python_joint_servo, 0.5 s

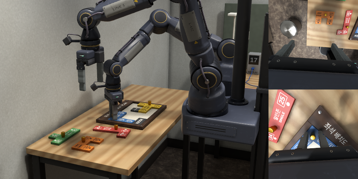R joints -20 73 16 73 -43 54 11, 502 80 770, 0 0 -100, 73 -69 0, 30. L joints 19 12 -2 92 -19 70 -15, 411 414 1020, 0 0 -100, 0 -100 0, 110. Torso joints 497. Base. Camera -247 1517 1371, 39 -88 -28, -91 -41 0
right.servo_j([-0.345, 1.272, 0.278, 1.267, -0.749, 0.935, 0.189])
right.gripper.move(0.030)
left.servo_j([0.329, 0.207, -0.037, 1.602, -0.339, 1.223, -0.267])
left.gripper.move(0.110)
torso.move(0.497)
base.move(0.000, 0.000, 0.000)

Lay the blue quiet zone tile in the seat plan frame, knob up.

right.servo_j([-0.351, 1.228, 0.288, 1.285, -0.733, 0.962, 0.185])
left.servo_j([0.321, 0.267, -0.042, 1.625, -0.345, 1.148, -0.208])
left.gripper.move(0.070)
